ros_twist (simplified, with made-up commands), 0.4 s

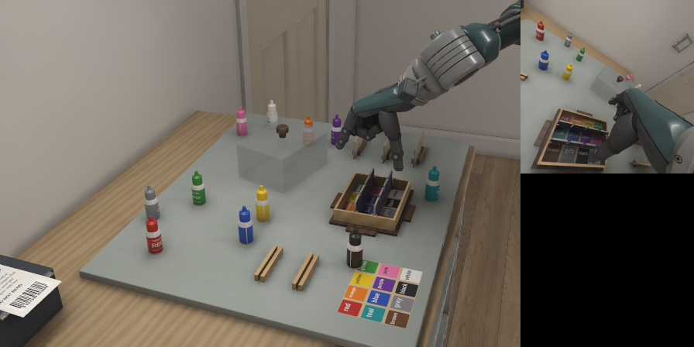R 444 -227 114, 10 0 -99, 96 -24 10, 70, tips 15 -12 123, 15 101 125, 6 44 76, -10 41 66, -21 39 60. Base. Camera 222 691 596, 37 -79 -48, -92 -40 -5

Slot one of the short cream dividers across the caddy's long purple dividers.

twist: {linear: {x: 0.000, y: -0.023, z: 0.006}, angular: {x: 0.00, y: 0.00, z: 0.00}}
gripper: {position: 0.050}
thumb: {thumb_x: 0.000, thumb_y: 0.043, thumb_z: 0.003}
index: {index_x: 0.000, index_y: -0.038, index_z: 0.006}
middle: {middle_x: 0.000, middle_y: 0.000, middle_z: 0.000}
ring: {ring_x: 0.000, ring_y: 0.000, ring_z: 0.000}
little: {little_x: 0.000, little_y: 0.000, little_z: 0.000}
cmd_vel: {linear: {x: 0.000, y: 0.000}, angular: {z: 0.000}}
